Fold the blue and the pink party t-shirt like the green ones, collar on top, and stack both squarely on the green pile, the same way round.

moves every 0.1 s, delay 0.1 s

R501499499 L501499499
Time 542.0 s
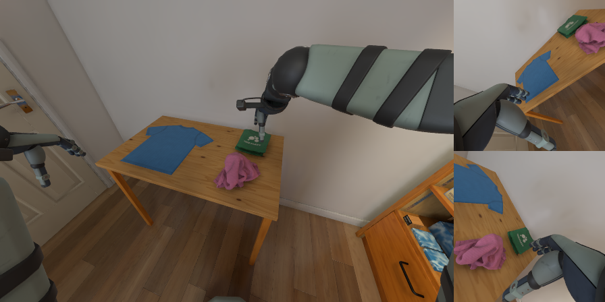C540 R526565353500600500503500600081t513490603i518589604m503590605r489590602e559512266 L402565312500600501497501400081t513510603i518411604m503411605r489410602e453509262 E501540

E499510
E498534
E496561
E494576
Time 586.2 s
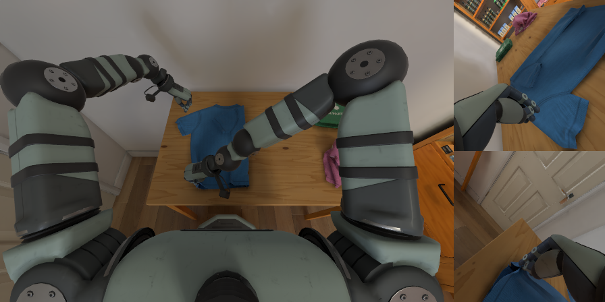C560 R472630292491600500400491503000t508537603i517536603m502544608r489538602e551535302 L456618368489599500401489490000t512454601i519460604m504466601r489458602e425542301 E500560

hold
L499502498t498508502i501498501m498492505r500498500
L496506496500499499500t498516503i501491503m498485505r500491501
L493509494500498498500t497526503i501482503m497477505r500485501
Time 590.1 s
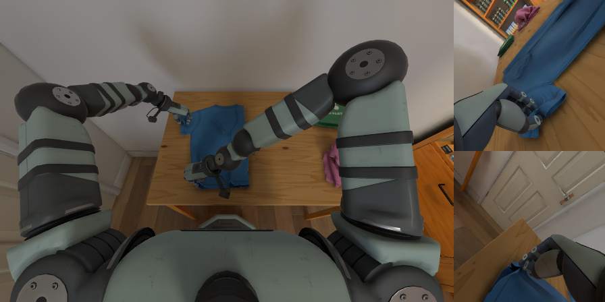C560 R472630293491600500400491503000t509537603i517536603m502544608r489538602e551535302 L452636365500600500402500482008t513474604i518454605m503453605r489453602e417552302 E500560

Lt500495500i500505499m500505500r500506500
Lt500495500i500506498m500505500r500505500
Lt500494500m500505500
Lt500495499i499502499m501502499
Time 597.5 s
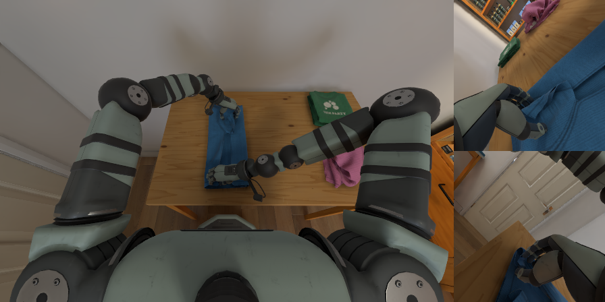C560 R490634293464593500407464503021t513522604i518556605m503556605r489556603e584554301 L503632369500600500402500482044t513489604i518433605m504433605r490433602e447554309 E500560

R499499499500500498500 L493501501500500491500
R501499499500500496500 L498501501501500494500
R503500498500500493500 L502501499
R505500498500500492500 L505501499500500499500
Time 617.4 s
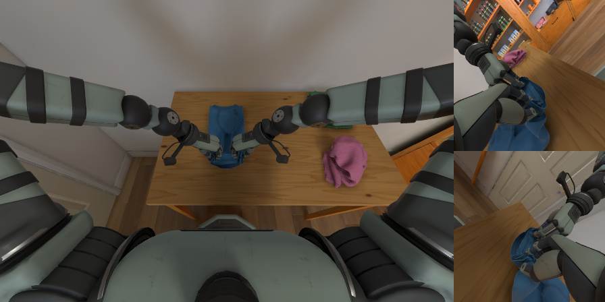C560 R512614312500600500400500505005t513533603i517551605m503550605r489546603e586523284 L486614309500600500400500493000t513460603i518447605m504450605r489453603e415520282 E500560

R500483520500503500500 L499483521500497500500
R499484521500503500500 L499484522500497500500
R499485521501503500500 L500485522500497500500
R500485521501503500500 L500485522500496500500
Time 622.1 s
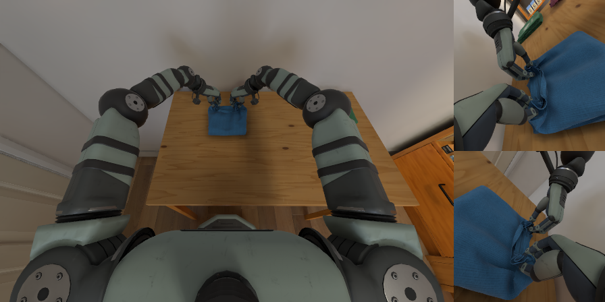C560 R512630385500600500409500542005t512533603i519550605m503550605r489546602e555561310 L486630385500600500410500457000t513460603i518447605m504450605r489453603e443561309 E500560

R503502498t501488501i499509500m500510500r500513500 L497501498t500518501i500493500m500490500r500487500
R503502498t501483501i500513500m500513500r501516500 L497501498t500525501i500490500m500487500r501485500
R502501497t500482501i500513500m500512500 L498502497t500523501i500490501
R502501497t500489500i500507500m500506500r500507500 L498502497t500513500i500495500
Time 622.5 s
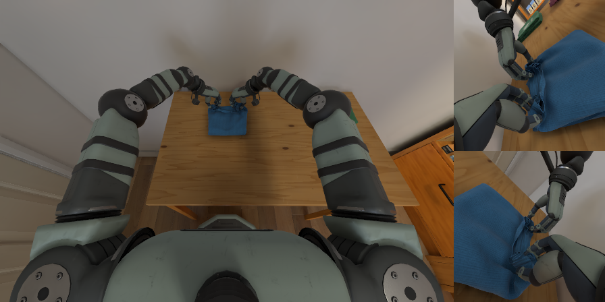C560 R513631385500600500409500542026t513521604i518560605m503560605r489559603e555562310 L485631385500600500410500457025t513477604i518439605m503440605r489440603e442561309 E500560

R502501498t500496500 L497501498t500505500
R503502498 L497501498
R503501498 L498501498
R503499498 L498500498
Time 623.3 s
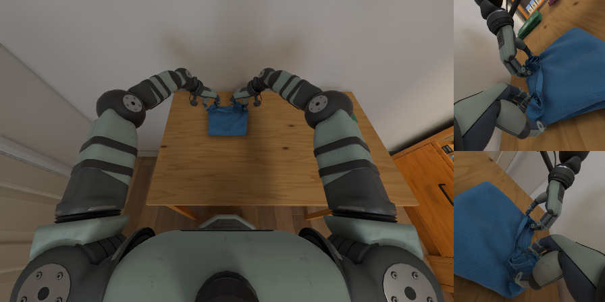C560 R515632385500600500409500542037t513515604i518564605m503564605r489564602e556562310 L483632385500600500410500457037t513486604i518436605m503436605r490436603e441562309 E500560

R502494498500501500500 L499494498500499500500
R500489498500502500500 L499489497500498500500
R500485498500502500500 L498485498500498500500
R500484498500503500500 L499484498500497500500
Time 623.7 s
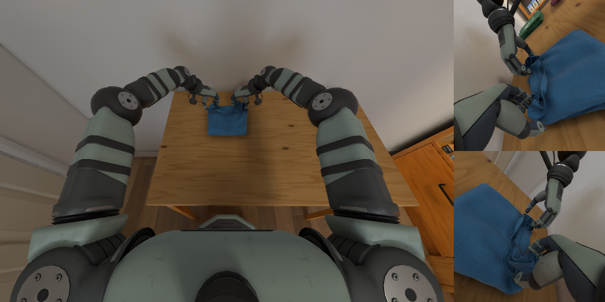C560 R515629385500600500410500543037t513515604i518564605m503564605r489564602e557560309 L482629385500600500411500455037t513486604i518436605m503436605r490436603e440559309 E500560

R500486497500503500500 L499485498500497500500
R500487498500504500500t500501500i500499500m500499500 L500487498500496500500t500499500i500501500m500501500
R500491498500505500500t500504500r500497500 L500490498500495500500
R500493497500506500500t500508499i500497500m500498500r500495500 L500494497500494500500t500497500r500502500
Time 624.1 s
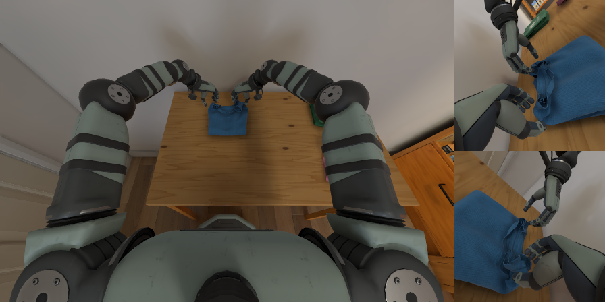C560 R515624385500600500412500548036t513515604i518564605m503564605r489564602e558555308 L482623385500600500413500450036t513485604i518436605m503437605r490436603e439554308 E500560

R500496494500509500500t500502500i500498500m500498500r500498500 L501497494500491500500t500499500
R499498491500511500500t500501500i500499500m500499500r500498500e509491496 L502498491500489500500t500495499i500502500m500501500r500504500
R499499486500512500500t500506499i500496500m500498500 L503498487500488500500t500499500i500501500r499502500e492488495
R499499483500512500500t500501500i500498500m500498500r500497500 L503498484500488500500t500496500i500504500m500504500r499504500
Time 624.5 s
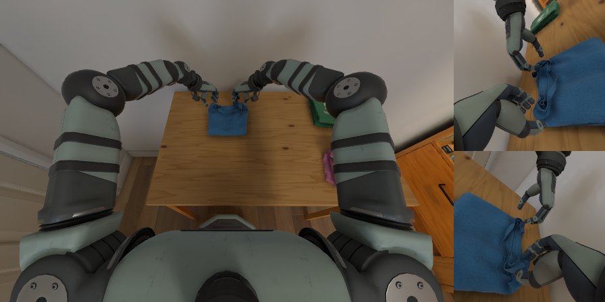C560 R515623383500600500420500560030t513519604i518562605m503562605r489560602e561550307 L482622382500600500421500439032t513482604i518438605m503438605r490439603e437549306 E500560

R498498481500511500500t500502500i500496500m500496500 L503499481500489500500t500497500m500505500
R498499480500510500500t500501501i500496500m500496500r500496500 L503499481500490500500t500496500i500504500r500504500
R498499482500509500500m500496500 L503499482500491500500t500496500i500504500m500504500
R499500484500508500500t500502500i500499500m500499500 L503499484500492500500
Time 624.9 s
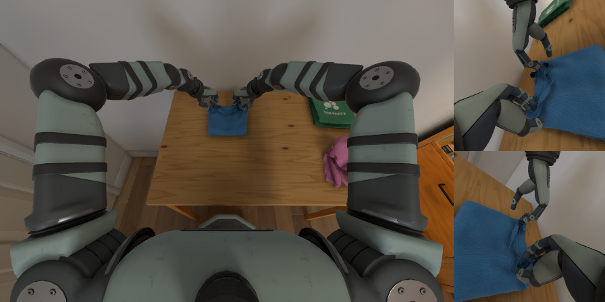C560 R514622375500600500431500572022t513523604i518557605m503558605r489557602e566543304 L483622375500600500432500427024t513479604i518442605m503442605r489443603e433542303 E500560

R499499490t501509498i500496499m500497499 L502499490i500501500m500501500
Rt500499500i500501500m500501500 Lt500492498i500504499m500503499
R500499499500500500500t500505499i500497500m500499500 Lt499500500i500501500m500501500
R500500499t499496501i500502501m500500501 Lt500496499i500502500m500501500
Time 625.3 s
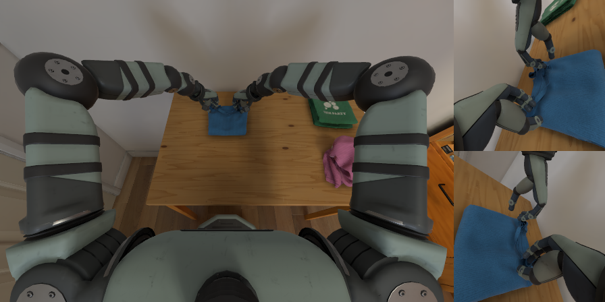C560 R514622372500600500435500576017t513526604i518555605m503556605r489555602e568541303 L484622372500600500436500423016t513474604i518445604m503445605r489444603e432539302 E500560

Rt500502500i500499500 Lt500503501i500498501m500499501
R499500498t500498501r500499500 L501500498i500499501m500501501r500501500
R497503497500502500500t500501500i500499500 L502503496500498500500t500501500m500501500
R495507495500504500500t500504499i500497499m500498499r500498500 L504507494500496500500t500495499i500504499m500502499r500502500
R495509495500504500500t499500500i500499500m500497500 L505509494500496500500t500499501i500503500m500502500
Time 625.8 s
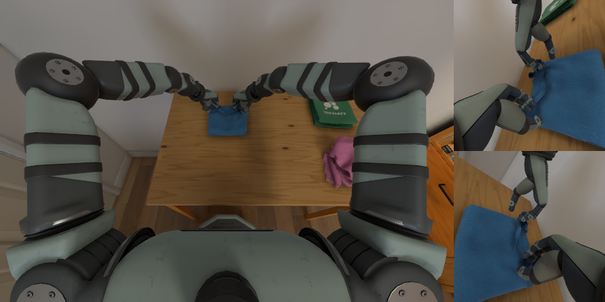C560 R513623372500600500436500577017t513526604i518554605m503556605r489555602e567541303 L484623371500600500437500422018t513475604i518444606m503446606r489445603e432539302 E500560

R495509495500504500500t500503499i500499500m500498500r500497500 L504510496500495500500t500497499i500503499m500502499r500503500
R495509496500505500500t500498501i500502501 L503510497500495500500t500502500i500500501m500501500
R496509498501505500500t500500501i500498501m500497500 L503509498501495500500t499500500i499500500
R498508500501505500500t500502500i500499500m500499500 L502508500501495500500t500496499i500503499m500501500
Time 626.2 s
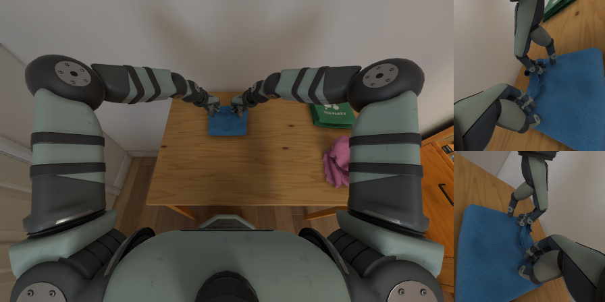C560 R511627370500600500441500581013t513528604i518553605m504554605r489552602e566542304 L486627370500600500443500418012t513472604i518447605m504448605r489448603e433541303 E500560

R499508501500505500500t500501500i500499500m500499500 L501508501500496500500t500501501i500502500
R500508505500504500500i500498500m500499500 L500508505500496500500t500501500m500499500
R500507509500503500500 L499507509500496500500t500495499i500503499m500501500r500505500
R500505511500503500500 L499505511t501487496i500508497m500504499
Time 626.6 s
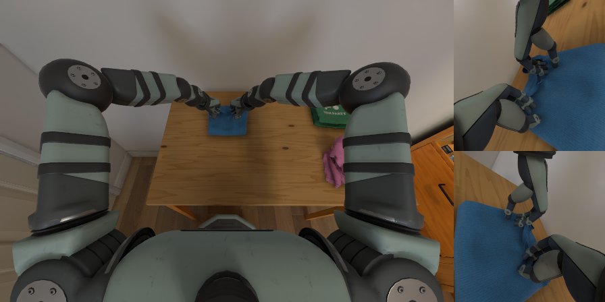C560 R511631371500600500447500585011t513529604i517552605m504552605r489551602e564545305 L487631371500600500448500414011t513473604i518449605m504448605r489448602e435543304 E500560

R500503511501502501500 L499502511501498500500t502485495i499508497
R501500512 L499500512m500504499r500503499
R502499513501500501500 L498500513502500499500t501496499i500502500
R502500514502500501500 L497499514t499510504i501495502m500497502r500495500
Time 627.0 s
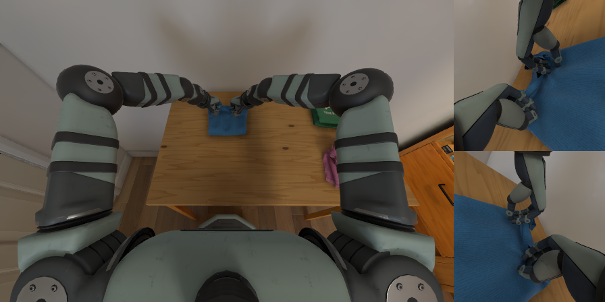C560 R511633377499600501449499586010t513528604i517550606m504551605r489551602e561548306 L486633376500600501451501413000t513462601i517454603m504452604r489453602e438547306 E500560

R502500516 L496499515502500499500m500496502r500495500
R503500516502500501500 L497500515502500499500i500496501
R503499516502500501500 L497500516502500499500
R503499512 L497499512
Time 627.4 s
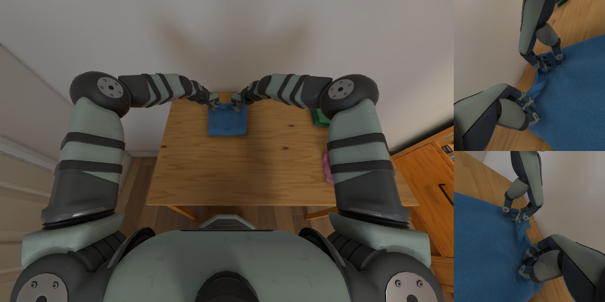C560 R512633384498600503449496586010t513528604i517550606m504551605r489551602e559552308 L485633383502600503451504413009t512471605i518450605m504450605r489449602e439550307 E500560

hold
L499499500
hold
hold
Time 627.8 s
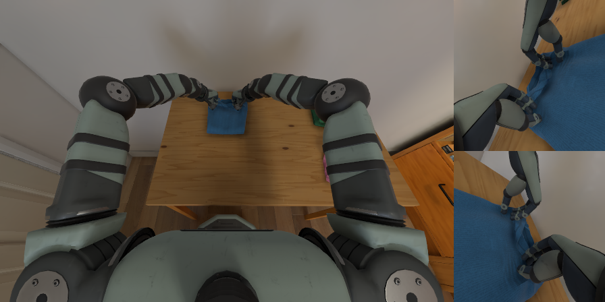C560 R512633387498600504449495586010t513528604i517550606m504551605r489551602e558554308 L485633387502600504451505413010t512472605i518449605m504449605r489449602e440553308 E500560

hold
hold
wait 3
R500499502 L499499502
R501500505501500501500 L498500505501500499500
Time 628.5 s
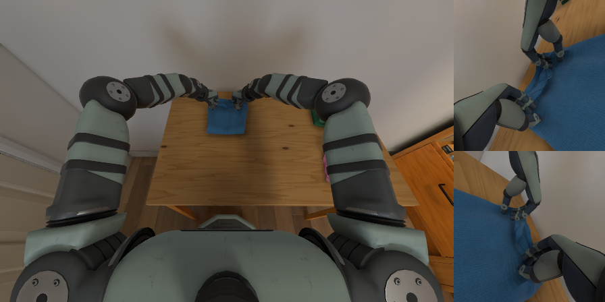C560 R512633387498600504449495586010t513528604i517550606m504551605r489551602e558554308 L485633387502600504451505413010t512472605i518449605m504449605r489449602e440553308 E500560

R501500507502500501500 L497501507502500499500
R501500508 L497501508
R500499508502500501500 L497500508501500499500
R501500509502500501500 L497500508502500499500
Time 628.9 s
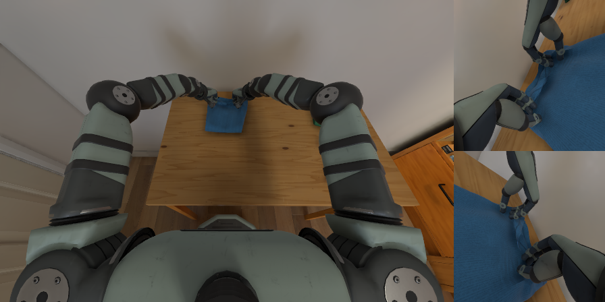C560 R513633391497600506449493586010t513528604i517550606m504551605r489551602e556556309 L484633391503600506451507413010t512472605i518449605m504449606r489449602e441555308 E500560

R502499510503500502500 L497500509503499499500t500500499
R502499510504501502500 L497500510504499498500
R503500511504501503500 L497499511505499498500
R502499512505501503500 L497500512505499498500t500501500
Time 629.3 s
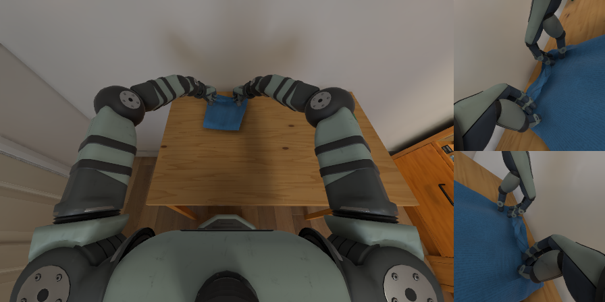C560 R513633396494599511450488586010t513528604i517550606m504551605r489551602e555560309 L482633396506599511452512413010t513472604i518449605m504449606r489449602e442559309 E500560

R502499511505501503500 L498500512505499497500
R502499511505501503500 L497499511505499497500
R503499510505501502500 L497499509505499498500
R503499507505501502500 L497500507505499498500
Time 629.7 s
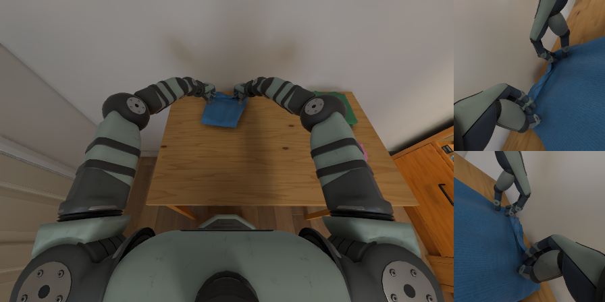C560 R514633402490598518452480585010t513528604i517550606m504551605r489551602e555565310 L482633402510598518453520414011t513472604i518449605m504449606r489449602e442564310 E500560

R503499504505501503500 L498499505505499497500
R503498502504501503500 L497498503505499498500
R502495501503501502500 L498495501504499498500
R502491500502500501500 L498491499
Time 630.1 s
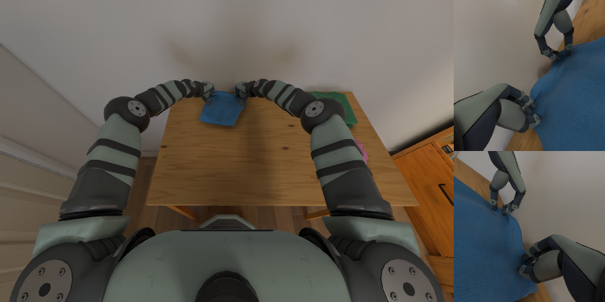C560 R515633405487596524454473584010t513528604i517550606m504551605r489551602e556567310 L481633405512596525455527415011t513472604i518449605m504449606r489449602e441566310 E500560

R502485499502500501500 L498486498501500499500
R502482498 L498482499
R501482498502500500500 L499481499502500499500
R501484498 L499484498
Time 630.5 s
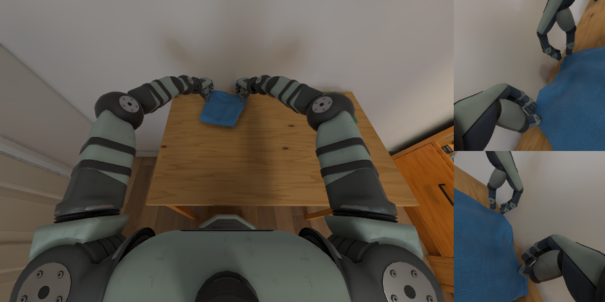C560 R515627405486595526454470584010t513528604i517550606m504551605r489551602e558564310 L480627405514596526456530415011t513473604i518449605m504449606r489449602e439563309 E500560

R501490498 L499490498
R501496499500500501500
hold
hold
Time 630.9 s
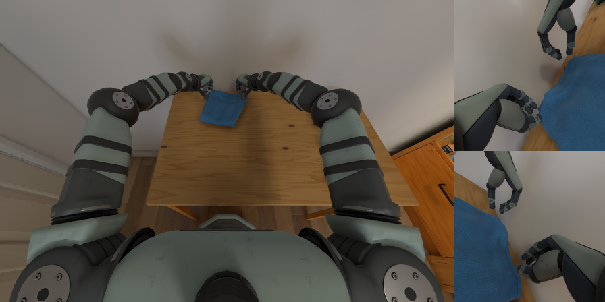C560 R516624405485595527455469583010t513528604i517550606m504551605r489551602e559561309 L480624405514595527456531415011t513473604i518449605m504449606r489449602e438560309 E500560

R503498496499499499500t500499500i500501500r500501500 L503498495499497500500t500502500i500498500m500498500r500497500
R507497493t500498500i500502500m500501500 L505496492498494501500t500505500i500494500m500494500r500494500
R510496492499499499500 L507495491497493501500t500508500i500491500m500491500r500491500
R511496492498499499500t500498500m500502500r500501500 L507496491497492501500t500511500i500489500m500489500r500490500
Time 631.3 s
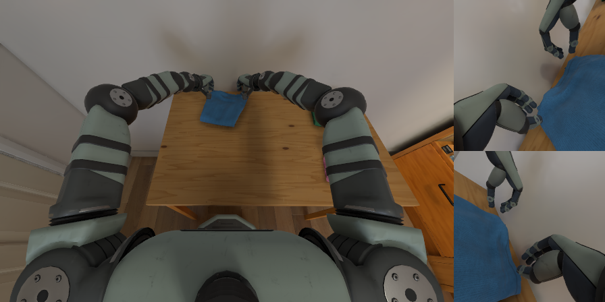C560 R518623404486595526453470583012t513527604i517552606m504551605r489552602e561560309 L481623403512596526461529413017t513475604i518446605m504446606r489445602e439558308 E500560

R510496492497498499500i500501500r500502500 L507498491496492501500t500512500i500489500m500489500r500489500
R511496493498498498500t500498500i500501500m500502500 L506498491496491501500t500512500i500489500m500489500r500489500
R512496492498498498500i500502500 L507498490496490501500t500512500i500489500m500489500r500489500
R512496490498498498500r500501500 L508497490496490501500t500512500i500489500m500489500r500488500
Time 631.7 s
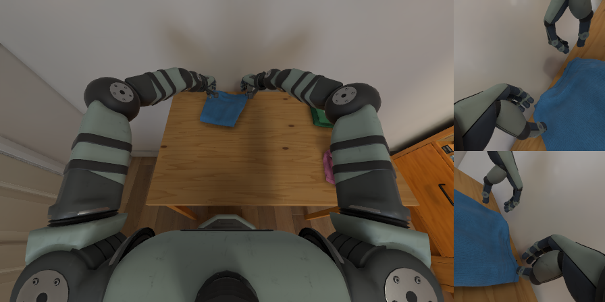C560 R522622401487597522451474583015t512525604i518553606m504553605r489554602e564556308 L484623400507597522472523407044t513489604i518432605m503432606r489432602e442553308 E500560

R512496489497498499500t500498500i500502500m500502500r500502500 L507498490496490501500t500512500i500489500m500489500r500488500
R512496489497498499500 L507499489495490502500t500511500i500489500m500489500r500489500
R513496490498498498500t500498500i500502500m500502500r500502500 L507499489495489501500t500511499i500491500m500489499r500489500
R513497489497497498500 L507499490496489501500t500509498i500493499m500490499r500493500
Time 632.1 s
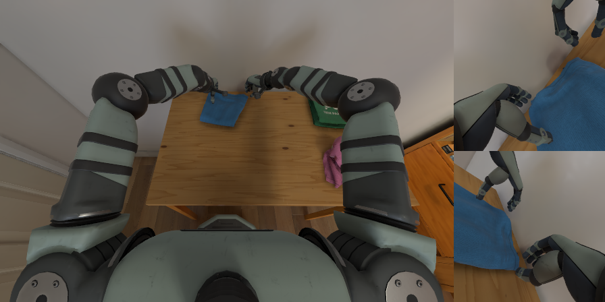C560 R528621397488598518448478583019t512523604i518555606m503555605r489556602e569553306 L487622396502599516486516402073t512503605i518418605m503418606r489417602e448551307 E500560

R513496488497497498500t500498500i500502500m500502500r500502500 L506500490496490501500t500506499i500495499r500494500
R512496487497498498500 L507501488496491500500m500497500
R512497487497498498500t500498500i500502500m500502500r500502500 L507502487496492499500
R513498487497497498500 L506503488495492499500
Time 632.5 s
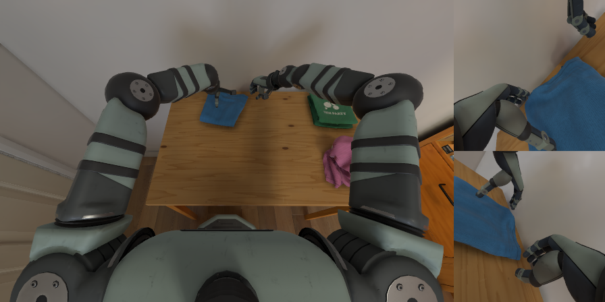C560 R533620392491599514444484581023t512522604i518557606m503557605r489558602e573549304 L490623391500599510501510401081t512511603i518411604m503410605r489410602e454550307 E500560

R513497487498497498500t500498500i500502500m500502500r500502500e511498496 L505505489495491500500
R512498486498497498500m500501500 L505506489496491500500
R512497486498497498500t501497500i500502500m500502500r500502500 L505506491496491500500
R511497486498496498500t501498500m500501500 L503505493496492500500
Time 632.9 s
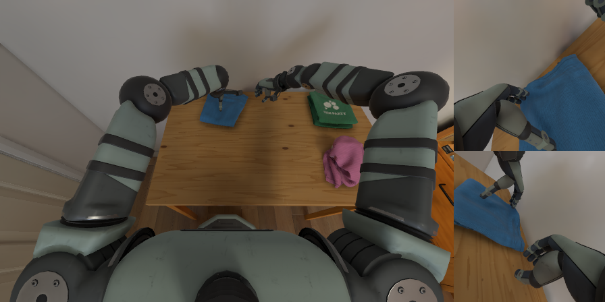C560 R539619387493599510440488579027t512520604i518559606m503559605r489560603e578546301 L492625387500600504514504401081t512511603i518411604m503410605r489410602e459552306 E500560

R511498485498496498500t500497500i500502500m500502500r500502500 L501505494497494500500
R511498485498497498500t500499500 L500505496499496500500
R511498485498497498500t500498500i500502500m500502500r500502500 L499506497499498500500
R509498485498497498500 L499506498500499500500
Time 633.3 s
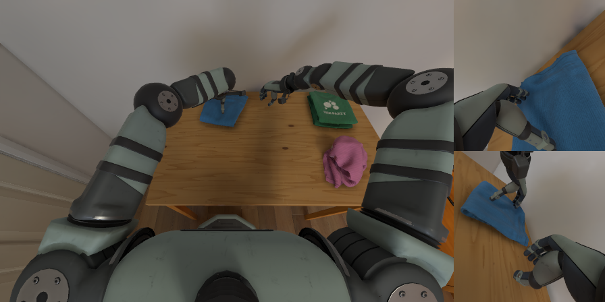C560 R544618381495600507436492576031t513518604i518561606m503561605r489562603e582543298 L493628386499600500522500402081t512511603i518411604m503410605r489410602e464555306 E500560

R509499485498497498500t500498500i500502500m500502500r500502500 L499506498
R509498486498497498500 L499506497500499500500
R509498486498497499500t500498500i500502500m500502500r500502500 L499506497
R508499486498497499500 L499506498500499500500
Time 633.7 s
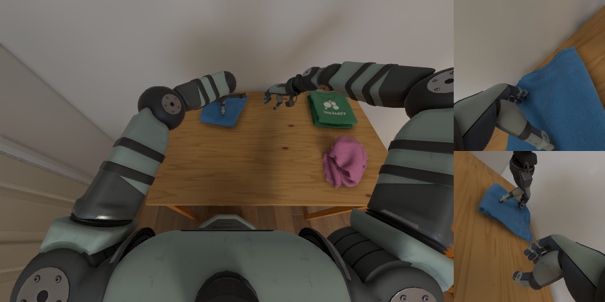C560 R549618375498600503432496574035t512516604i518563606m503563605r489564603e586540295 L493631385499600500524500403081t512511603i518411604m503410605r489410602e465557306 E500560

R507499487499497498500t500498500m500502500 L499506498
R507499488499498498500i500501500 L498506498
R506499488498498499500i500501500r500501500 L498506498500499499500
R505499489t500499500 L499505498
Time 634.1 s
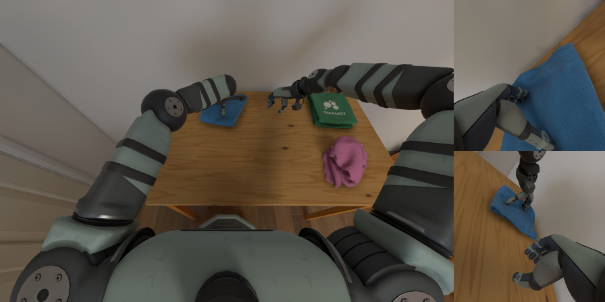C560 R552618370499600501430499571038t512514604i518565606m503565605r489565603e589538292 L493634385499600500524500403081t512511603i518411604m503410605r489410602e466559307 E500560

R503499493499499499500 L499503498
hold
hold
Lt500499500
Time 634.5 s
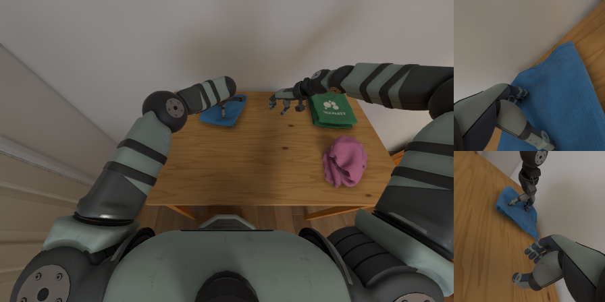C560 R554618368500600500429500570039t512513604i518565606m503565605r489565603e590537291 L493635385500600500525500403081t512511603i518411604m503410605r489409602e466560307 E500560

L499500499
Lt501499500
hold
R498499500
hold
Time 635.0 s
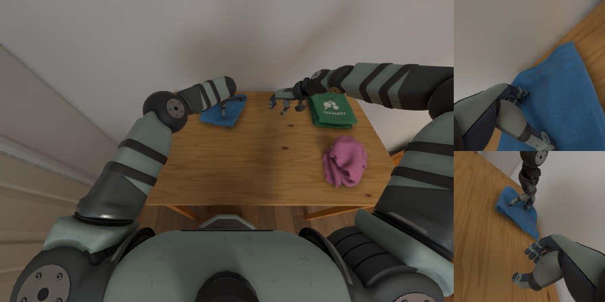C560 R554618368500600500429500570039t512513604i518565606m503565605r489565603e590537291 L493635386500600500525500403081t513511603i518411604m503410605r489409602e466560307 E500560

hold
Lt500499500m500500501
hold
Lt500499500
Lt500498500
Lm500501500
L499500496500502500500t501497501
L499500494500505500500t501497501
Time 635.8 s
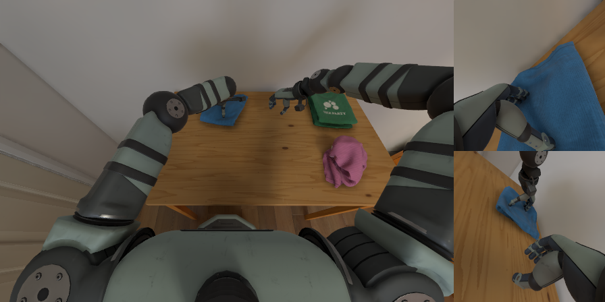C560 R554618368500600500429500570039t512513604i518565606m503565605r489565603e590537291 L493635385500600500525500403081t513509603i518411604m503410606r489409602e466560307 E500560

L499500493500506500500
L500501493500506500500t500499500
L500500493500507500500m500501500e489498502
L501500492500507500500
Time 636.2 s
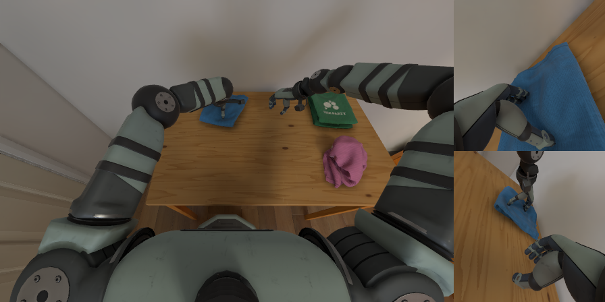C560 R554618368500600500429500570039t512513604i518565606m503565605r489565603e590537291 L494635383499600500516500401081t514506604i518411604m503410605r489409602e462557307 E500560

L500501492500507500500t499500500
L501500492500508500500m500502500
L500500492500508499500
L500501491500508499500t498500500
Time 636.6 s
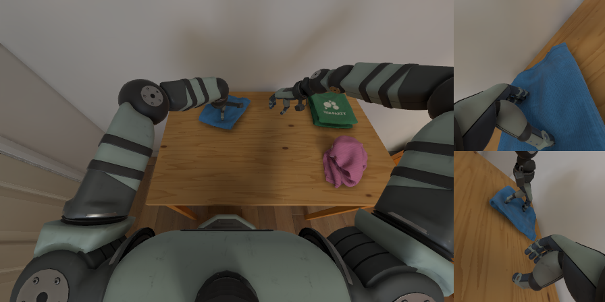C560 R554618368500600500429500570039t512513604i518565606m503565605r489565603e590537291 L494635380499600500505500400081t514506604i518411604m503410605r489409602e457554308 E500560

L500500491500508500500
L501500491500508500500
L501501491500508500500
L501501490500509500500
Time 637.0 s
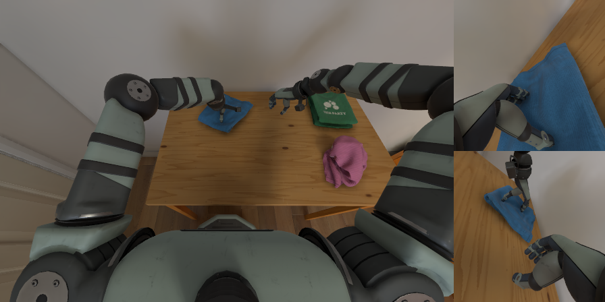C560 R554618368500600500429500570039t512513604i518565606m503565605r489565603e590537291 L495635377500600500494500400081t513506604i518411604m503410605r489409602e453551308 E500560

L500500490500510500500
L500500489500512500500r501501500
L500501489500513500500t500501500
L500501489500514500500
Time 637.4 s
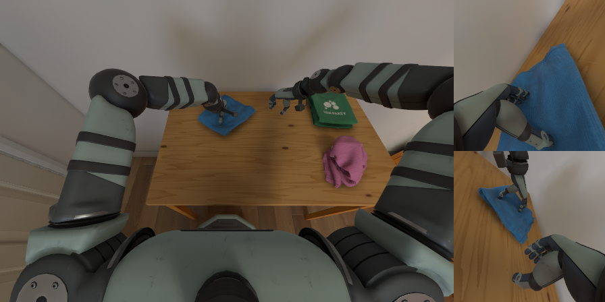C560 R554618368500600500429500570039t512513604i518565606m503565605r489565603e590537291 L495635373499600500478500402081t512506604i518411604m503411605r489410602e448549307 E500560

L500500489500514499500t501500500
L501500488500514499500
L501501488500514500500
L501501488500515500500
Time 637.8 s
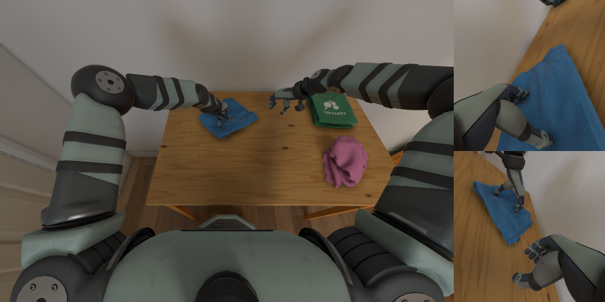C560 R554618368500600500429500570039t512513604i518565606m503565605r489565603e590537291 L496635368500600500459500409081t513505604i518411604m503411605r490410602e443546306 E500560

L500501488500515500500
L500501487500515500500m501500501r499500500e489502500
L500501487500515500500e489503500
L501501488500514500500
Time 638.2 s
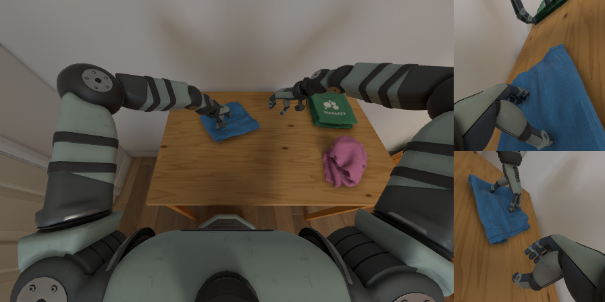C560 R554618368500600500429500570039t512513604i518565606m503565605r489565603e590537291 L496635364500600500440500420081t513505604i518411604m503410605r489410602e438546306 E500560

L500501492500509500500
Lm500501500
L499501498
hold
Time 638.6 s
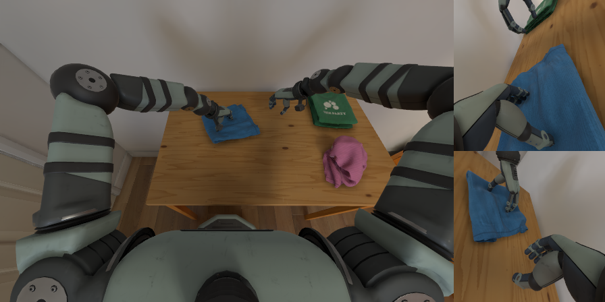C560 R554618368500600500429500570039t512513604i518565606m503565605r489565603e590537291 L497635361500600500432500427081t513505604i518411604m503411606r489410602e436545305 E500560

Lt501501500
Lm500500499
hold
hold
Lr501500500
hold
hold
hold
Lm501501501
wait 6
Lm499500500
hold
hold
hold
hold
Lt502501500
hold
hold
Lm501501500
hold
hold
Lt500500499
hold
hold
hold
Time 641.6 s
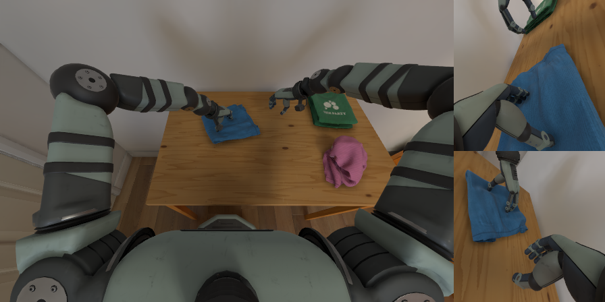C560 R554618368500600500429500570039t512513604i518565606m503565605r489565603e590537291 L497635361500600500432500427081t514506603i518411604m504411605r490410602e436545305 E500560

hold
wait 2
L499501497500504500500
L500501494500508500500m499500500
L500501492500510500500
